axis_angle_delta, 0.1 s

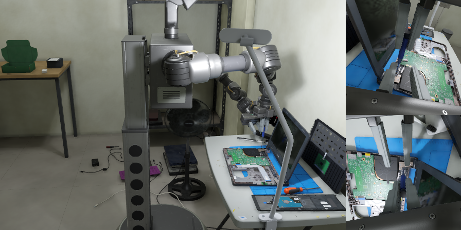R 520 38 140, 1 -2 -100, 96 29 0, 11. L 505 80 107, 13 -92 -38, -99 -14 0, 27. Base. Camera 0 -1473 803, 4 93 -36, 100 -4 1

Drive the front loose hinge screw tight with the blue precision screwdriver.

right position: 0.0 -0.1 0.4; rotation: 0.16 0.29 -0.94 0.1; gripper: 0.0
left position: 0.0 0.4 0.2
base: 0.0 0.0 0.0
